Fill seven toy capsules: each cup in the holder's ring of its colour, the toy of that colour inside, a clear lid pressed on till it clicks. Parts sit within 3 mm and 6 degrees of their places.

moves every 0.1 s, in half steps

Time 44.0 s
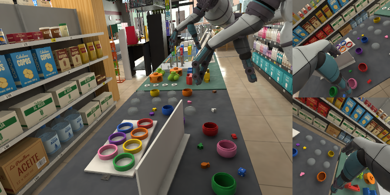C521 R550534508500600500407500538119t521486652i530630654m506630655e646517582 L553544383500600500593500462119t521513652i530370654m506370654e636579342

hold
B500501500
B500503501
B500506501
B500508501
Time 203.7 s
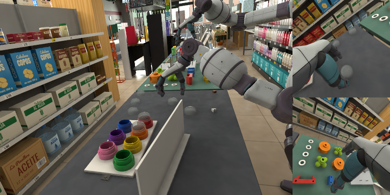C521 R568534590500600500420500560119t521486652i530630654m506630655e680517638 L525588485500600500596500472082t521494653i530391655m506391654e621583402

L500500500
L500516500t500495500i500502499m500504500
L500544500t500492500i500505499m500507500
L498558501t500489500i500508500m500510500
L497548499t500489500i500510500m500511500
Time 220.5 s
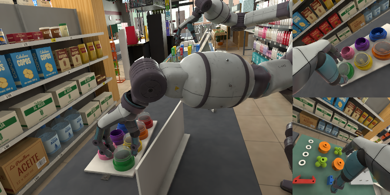C521 R568534590500600500420500560119t521486652i530630654m506630655e680517638 L471587370501600500596499472059t521482653i530403655m505403654e604545382

L502456527t501510500i499489500m500489500
L503452556t501508500i499492500m500492500
L505458585
L507468607t500502500i500498500
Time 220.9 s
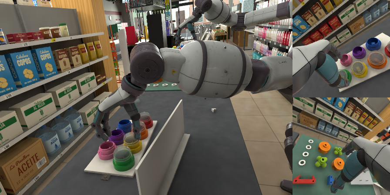C521 R568534590500600500420500560119t521486652i530630654m506630655e680516638 L472578380501600500596499473081t522493653i530392655m505392654e605545381

L504478615
L505486620
L505488620
L506492619
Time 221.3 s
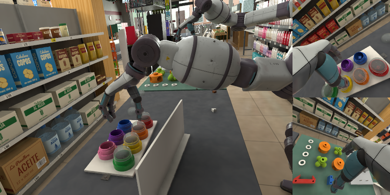C521 R568534590500600500420500560119t521486652i530630654m506630655e680516638 L473574404501600500596499473082t521494653i530391655m505391654e605550384

L506494619500502500500
L505496620e484526540
L505500620
L505502620
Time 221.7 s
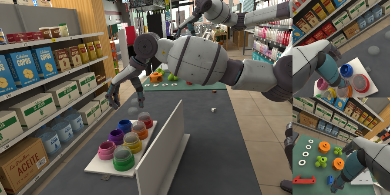C521 R568534590500600500420500560119t521486652i530630654m506630655e680517638 L474574429501600499596499472082t521494653i530391655m505391654e602554392

L505500620
L506502619
L506504619
L506504619
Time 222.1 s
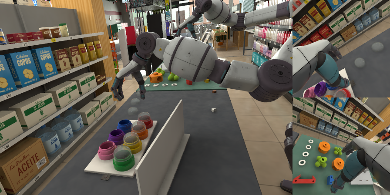C521 R568534590500600500420500560119t521486652i530630654m506630655e680517638 L475574453501600499596499472082t521494653i530391655m505391654e597558402

L506504622
L506504622
L505502620
L506504619
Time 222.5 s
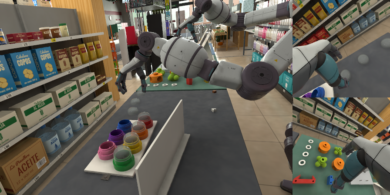C521 R568534590500600500420500560119t521486652i530630654m506630655e680517638 L477575477501600499596499472082t521494653i530391655m505391654e592561416

L506504619
L506506619
L505508620
L507512621
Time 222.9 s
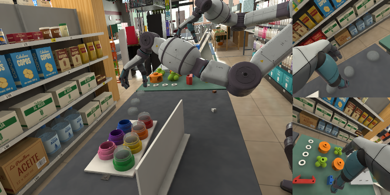C521 R568534590500600500420500560119t521486652i530630654m506630655e680517638 L478576501501600499596499472082t521494653i530391655m505391654e588563432

L506516619
L506522614
L506528605
L505536585
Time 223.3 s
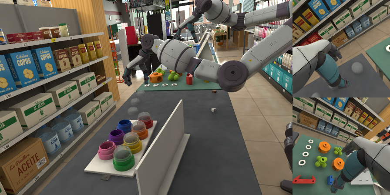C521 R568534590500600500420500560119t521486652i530630654m506630655e680517638 L479580525501600499596499472082t521494653i530391655m505391654e586564448

L504540562
L502538536
L500530516
L499516503
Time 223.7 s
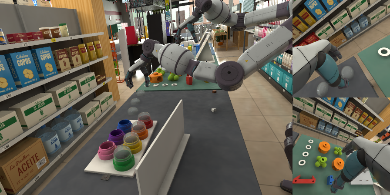C521 R568534590500600500420500560119t521486652i530630654m506630655e680517638 L480587534501600499596499472082t521494653i530391655m505391654e587566455

hold
hold
L502530499t500498500i500501500m500502500
L505556497t500494500i500505500m500505500
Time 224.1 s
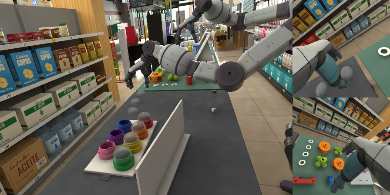C521 R568534590500600500420500560119t521486652i530630654m506630655e680517638 L480589534500600500596500472082t521493653i530391655m505391654e588567454

L504562495t500491500i500508500m500509500
L501538497t500489500i500510500m500510500
L502518499t500489500i500511500m500511500
L503506501t500498500i500502500m501500500
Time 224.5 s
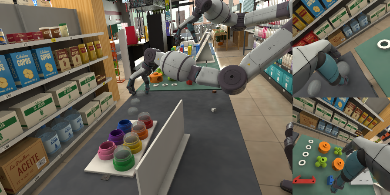C521 R568534590500600500420500560119t521486652i530630654m506630655e680517638 L480599533501600499596499472060t522482653i530401655m505403654e590571453

Lt500490499i500507499m501503499
Lt501479497i500514498m500507499
Lt502471494i500519497m500511498
Lt502479496
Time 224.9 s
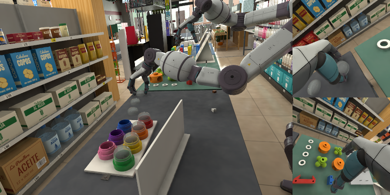C521 R568534590500600500420500560119t521486652i530630654m506630655e680517638 L481599533500600499596499472047t521474653i530406654m506407654e590571453

L500494500t501484497i500514498m500507499
L499484498t501492499i500509499m500504500
L498468489t501495499i500505499m500501500
L497458474t501497500i499503500
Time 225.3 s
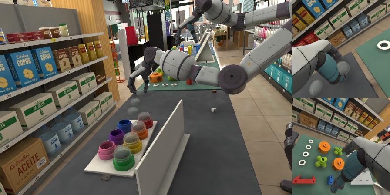C521 R568534590500600500420500560119t521486652i530630654m506630655e680517638 L481596532501600499596499472045t522474653i530408654m506409654e590570453

L492450447t500498500i499502500m500499501
L491450420t500499500
L488456399t500499500i500501500
L487462390t500500499
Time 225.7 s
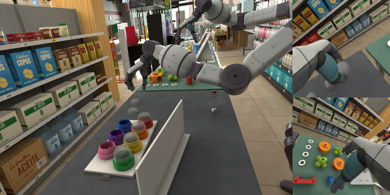C521 R568534590500600500420500560119t521486652i530630654m506630655e680517638 L479586518500600499596500472048t522476653i530407655m506408655e589567443

L485468386m500499500e502480420
L486472388t500501500i500501500
L485476386
L487478385t500499501m500501500
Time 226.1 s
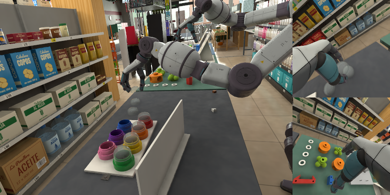C521 R568534590500600500420500560119t521486652i530630654m506630655e680517638 L476580495500600499596500472051t521478653i530407655m506407655e590564428

L486480383t500497500
L487482385i500502500
L485484386m500501500
L485484386
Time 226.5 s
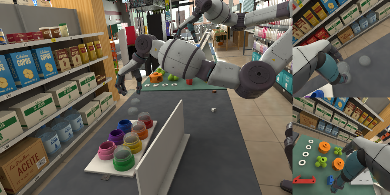C521 R568534590500600500420500560119t521486652i530630654m506630655e680517638 L473576472500600500596500472049t521477653i530407655m506408655e592560414

L486488383t500498500
L485492382500500500500
L486496383t500499500i500501500
L487500385
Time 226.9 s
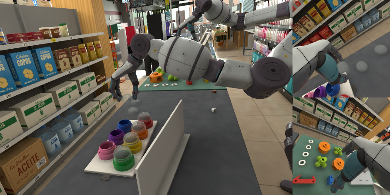C521 R568534590500600500420500560119t521486652i530630654m506630655e680517638 L470574448500600500596499471050t521478653i530407655m506408655e595555403

L487510390
L488520399
L490532418
L492538442
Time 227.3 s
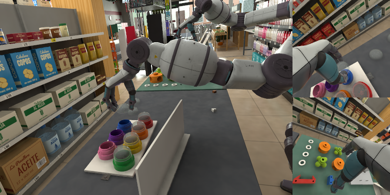C521 R568534590500600500420500560119t521486652i530630654m506630655e680517638 L467578428501600500596499471050t521478653i530407655m506408655e598553396

L495536468
L499528487
L501518497
hold
